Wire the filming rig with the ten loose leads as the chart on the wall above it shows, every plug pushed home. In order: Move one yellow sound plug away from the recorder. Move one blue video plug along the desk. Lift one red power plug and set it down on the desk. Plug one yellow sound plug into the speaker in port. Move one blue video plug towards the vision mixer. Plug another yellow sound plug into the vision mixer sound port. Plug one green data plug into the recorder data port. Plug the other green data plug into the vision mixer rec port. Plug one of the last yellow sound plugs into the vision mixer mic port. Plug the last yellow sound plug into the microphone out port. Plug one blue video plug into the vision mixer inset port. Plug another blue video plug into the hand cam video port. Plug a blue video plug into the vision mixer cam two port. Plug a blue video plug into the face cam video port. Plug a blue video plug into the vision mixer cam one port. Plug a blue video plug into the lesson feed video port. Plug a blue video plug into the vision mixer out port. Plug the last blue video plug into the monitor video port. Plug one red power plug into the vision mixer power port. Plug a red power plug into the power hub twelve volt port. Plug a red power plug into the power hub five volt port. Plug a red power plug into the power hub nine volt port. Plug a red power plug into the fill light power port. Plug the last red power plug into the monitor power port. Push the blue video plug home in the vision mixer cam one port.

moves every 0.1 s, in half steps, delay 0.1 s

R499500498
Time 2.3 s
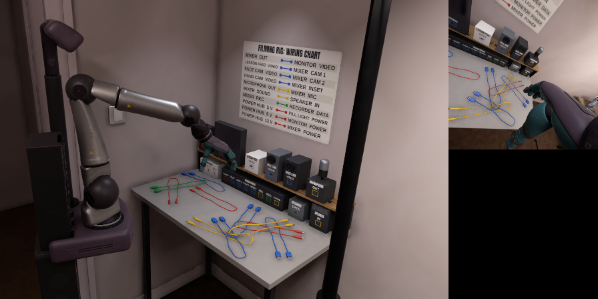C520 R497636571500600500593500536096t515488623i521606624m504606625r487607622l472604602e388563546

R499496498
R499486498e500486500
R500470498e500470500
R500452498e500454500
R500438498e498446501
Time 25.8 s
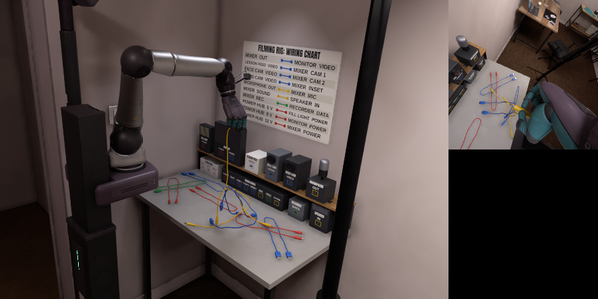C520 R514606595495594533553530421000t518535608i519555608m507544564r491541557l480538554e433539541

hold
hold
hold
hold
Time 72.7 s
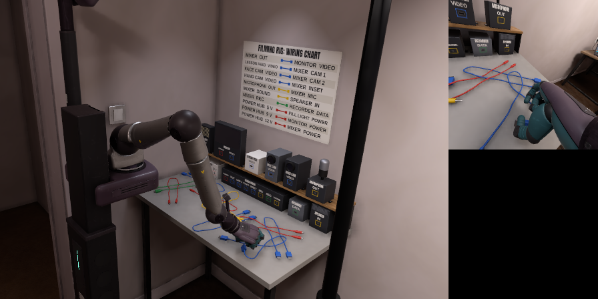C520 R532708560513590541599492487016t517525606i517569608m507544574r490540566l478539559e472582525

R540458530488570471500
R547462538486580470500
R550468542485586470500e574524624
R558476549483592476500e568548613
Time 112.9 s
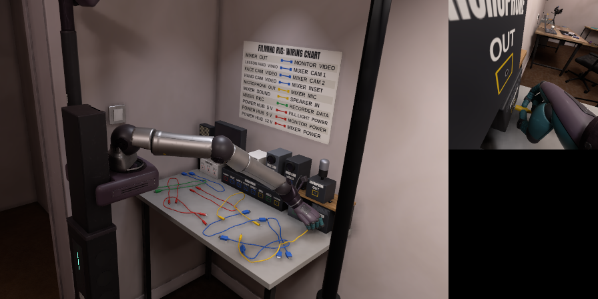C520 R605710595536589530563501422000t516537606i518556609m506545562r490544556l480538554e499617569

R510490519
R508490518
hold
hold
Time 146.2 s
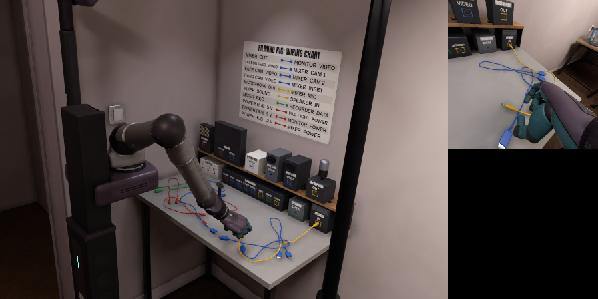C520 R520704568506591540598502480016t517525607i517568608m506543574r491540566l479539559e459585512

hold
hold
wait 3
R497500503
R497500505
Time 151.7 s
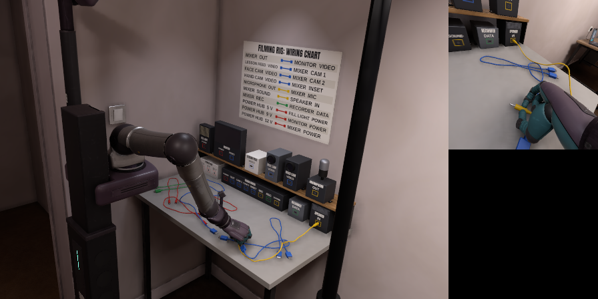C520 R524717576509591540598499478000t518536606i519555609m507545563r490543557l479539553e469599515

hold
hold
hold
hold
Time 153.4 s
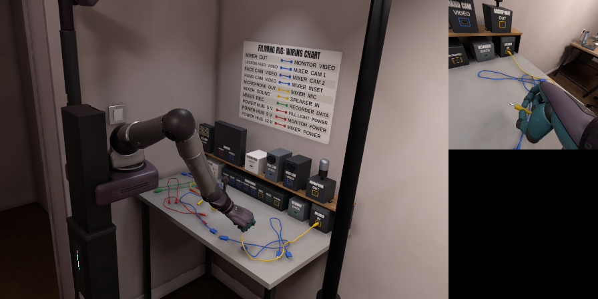C520 R527698575511591539596500473000t518536606i519555609m507545563r490543557l479538554e467581520

R537316500500524500500
R541322516500526500500
R542346539500528500500e446366670
R544368558500528500500e457396675
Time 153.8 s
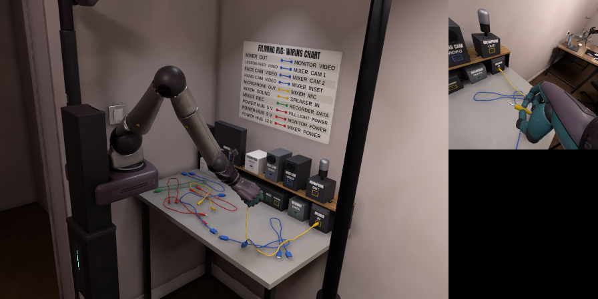C520 R533670574515592537592501460000t518536606i519555609m507545563r490543557l479538554e458553538

R544396574500528500500e471428668
R545432589500530498500e494458657
R544480601500530498500
R540542608500526500500
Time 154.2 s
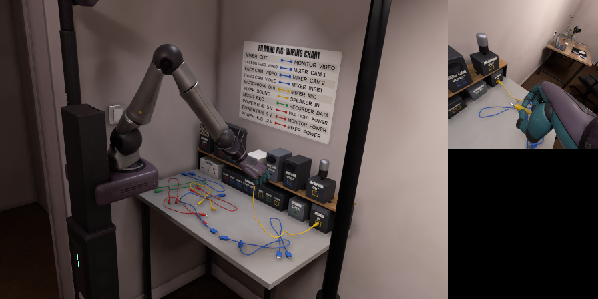C520 R541655585521592534585500447000t518536606i519555609m507545563r490543557l479538554e453539564

R536596607500522500500
R531636604500518502500
R529654603498516500500
R527662603498516500500
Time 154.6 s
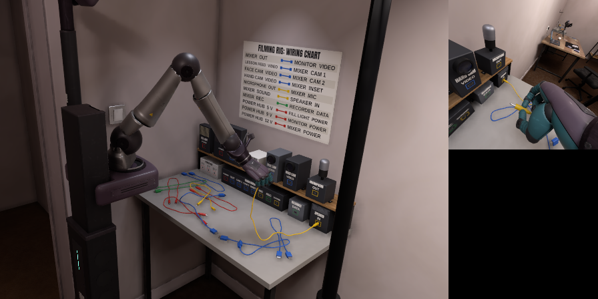C520 R547669602524592531578501437000t518536606i519555609m507545563r490543557l479538554e466546577

R525664602498516500500e617648573
R526662601500516500500
R527654595500514500500
R527632586500512500500
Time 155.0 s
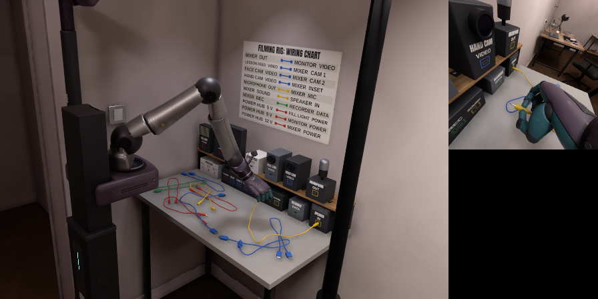C520 R552694618527592529572501431000t518536606i519555609m507545563r490543557l479538554e485568587

R528604572
R523568551500506500500
R519538531
hold
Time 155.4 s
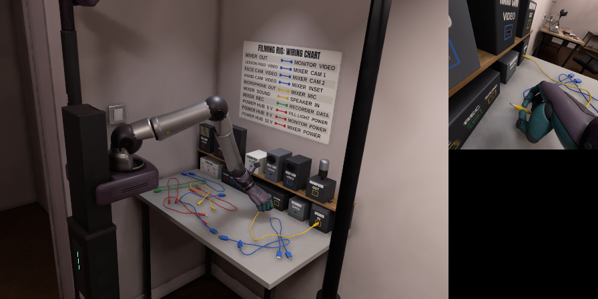C520 R556710629528592527569501428000t518536606i519555609m507545563r490543557l479538554e493587597

R504506507
hold
hold
hold
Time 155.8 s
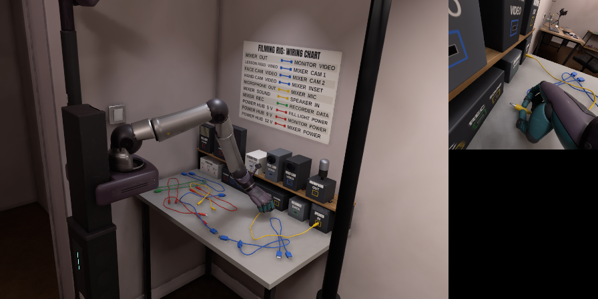C520 R558712630528592527569501427000t518536606i519555609m507545563r490543557l479538554e494590599

hold
hold
R499498498
R499498496
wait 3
R503496503
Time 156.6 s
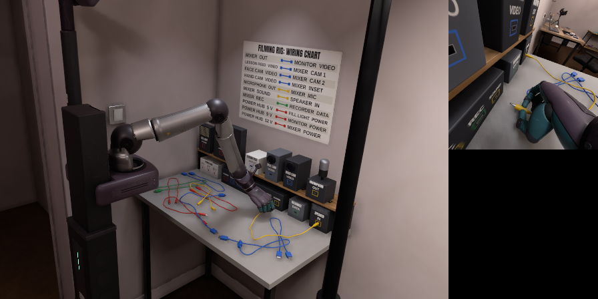C520 R558712630528592527569501427000t518536606i519555609m507545563r490543557l479538554e494590599

R508496510
R518496519499500498500
R527496527
R528494529
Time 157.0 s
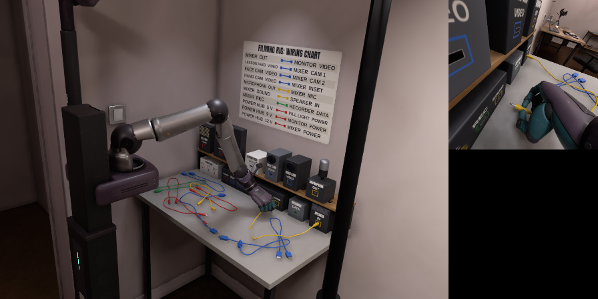C520 R559711631528592527569500427000t518536606i519555609m507545563r490543557l479538554e494590599

R527494527
R520494519502502499500
R513496513503502497500
R510494509
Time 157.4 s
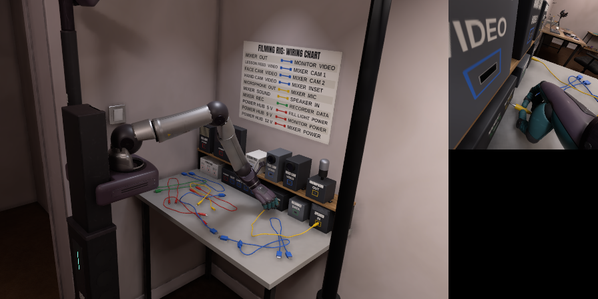C520 R564711636529592527568500427000t518536606i519555609m507545563r490543557l479538554e494593602

R505496505503502497500
hold
hold
hold
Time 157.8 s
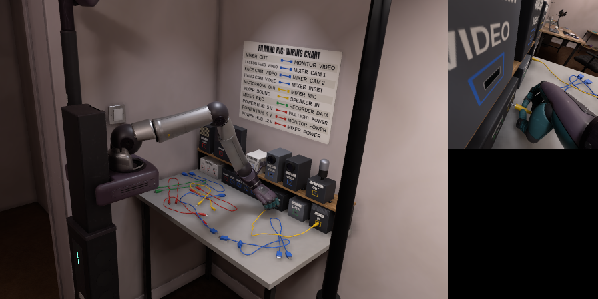C520 R565711636530591527567500426000t518537606i519555609m507545563r490543557l479538554e494593602

hold
hold
R501492504503502497500
R503492507503504495500
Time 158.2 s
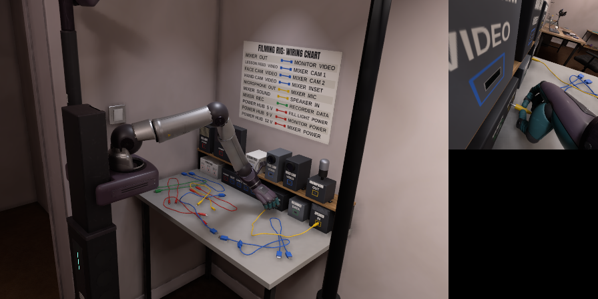C520 R565711636530591528567500426000t518537606i519555609m507545563r490543557l479538554e494594602

R506488510506506493500
R509488512508508492500
R513486515508508492500
R514486518506508493500
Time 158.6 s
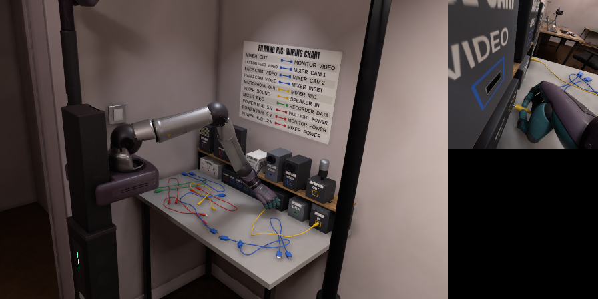C520 R566710637534589529565500424000t517537606i519555609m507545563r490543557l479538554e494594603

R512488517505506495500
R512490519503504497500
R510490519
hold
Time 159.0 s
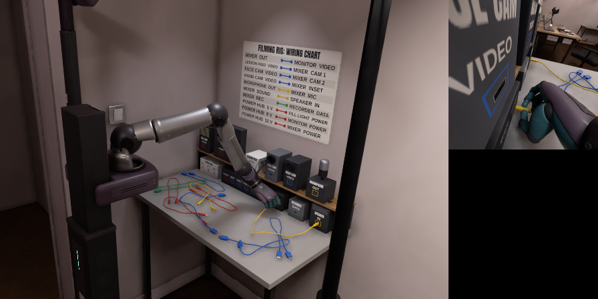C520 R567710638537588529562500421000t514538606i518556609m507545563r490543557l479538554e494595604

hold
hold
R499494504
R496498499
R495500495500500500500
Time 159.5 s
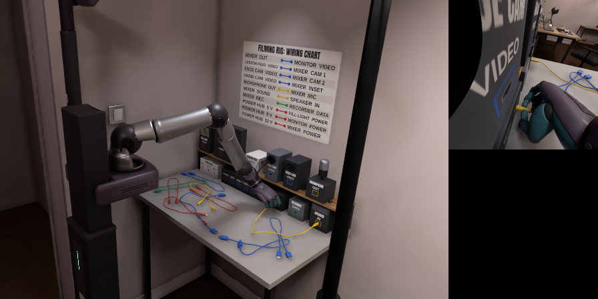C520 R567710639537588529561500421000t515538606i518556609m507545563r490543557l479538554e494595604

R496500493
hold
R495498495
hold
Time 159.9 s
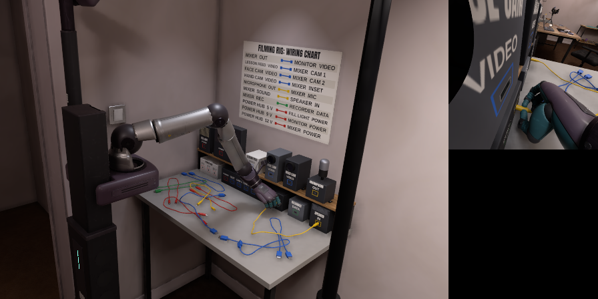C520 R567710639537588529562500421000t516537606i518556609m507545563r490543557l479538554e494595604

hold
Rt504521485i505477483l500500501
Rt501508496i502491496l500500501
Rt500499500i500501500l501500500
Rt500497500i499503500l501500500
